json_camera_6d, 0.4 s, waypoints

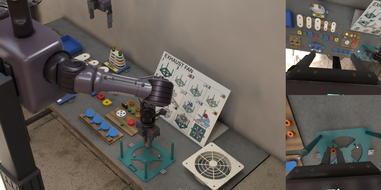R 22 218 1901, 0 76 65, 67 48 -56, 16. L -193 -342 1912, 1 76 65, 73 44 -52, 110. Base. Camera 1452, -1 -76 -65
{"right": {"position": [0.022, 0.218, 1.901], "rotation": [0.740, -0.440, 0.509, 0.673, 0.479, -0.564], "gripper": 0.016}, "left": {"position": [-0.193, -0.342, 1.912], "rotation": [0.682, -0.481, 0.551, 0.732, 0.441, -0.520], "gripper": 0.110}, "base": [0.000, 0.000, 0.000]}

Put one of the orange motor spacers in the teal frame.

{"right": {"position": [0.022, 0.219, 1.902], "rotation": [0.740, -0.441, 0.508, 0.673, 0.480, -0.563], "gripper": 0.007}, "left": {"position": [-0.193, -0.342, 1.912], "rotation": [0.682, -0.481, 0.552, 0.732, 0.441, -0.520], "gripper": 0.110}, "base": [0.000, 0.000, 0.000]}
